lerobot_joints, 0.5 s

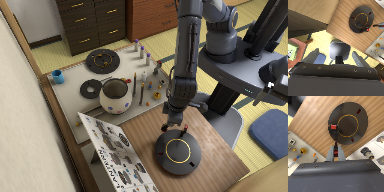R joints 1 49 12 84 -36 57 -86, 542 -157 145, -1 0 -100, 90 43 -1, 11. L joints -27 20 -5 95 -17 73 28, 430 118 339, 0 0 -100, 0 -100 0, 110. Torso joints 524. Base. Camera 954 -69 861, -51 -28 -81, -55 83 7
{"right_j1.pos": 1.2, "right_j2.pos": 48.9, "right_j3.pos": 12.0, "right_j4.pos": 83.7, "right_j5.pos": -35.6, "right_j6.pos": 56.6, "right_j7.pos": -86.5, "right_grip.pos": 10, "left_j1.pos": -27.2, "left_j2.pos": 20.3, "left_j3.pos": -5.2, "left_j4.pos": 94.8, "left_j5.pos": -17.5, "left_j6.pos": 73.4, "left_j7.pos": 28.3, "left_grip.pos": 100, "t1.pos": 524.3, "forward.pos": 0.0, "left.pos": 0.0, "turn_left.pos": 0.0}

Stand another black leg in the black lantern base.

{"right_j1.pos": -0.5, "right_j2.pos": 62.6, "right_j3.pos": 16.1, "right_j4.pos": 60.7, "right_j5.pos": -37.8, "right_j6.pos": 66.1, "right_j7.pos": -107.2, "right_grip.pos": 0, "left_j1.pos": -27.2, "left_j2.pos": 20.2, "left_j3.pos": -5.2, "left_j4.pos": 94.9, "left_j5.pos": -17.5, "left_j6.pos": 73.5, "left_j7.pos": 28.4, "left_grip.pos": 100, "t1.pos": 524.3, "forward.pos": 0.1, "left.pos": 0.0, "turn_left.pos": 0.0}
